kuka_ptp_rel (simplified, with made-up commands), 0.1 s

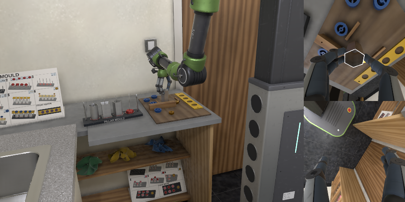R joints -37 -42 129 -4 -109 -2, 180 -160 904, 26 16 -95, 72 62 30, 126, tips 0 -75 146, 12 74 147, -12 74 147. L joints 16 10 94 36 -86 117, 550 290 957, 0 0 -100, 64 -77 0, 39, tips 0 28 145, 12 -28 146, -12 -28 147. Torso joints 757. Base. Camera -814 583 1384, 93 -14 -33, -17 -98 -6

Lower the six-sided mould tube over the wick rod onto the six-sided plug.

L: PTP_REL {A1 0.98, A2 0.28, A3 2.53, A4 -1.12, A5 -0.83, A6 3.81}
L: GRIP(24.0)
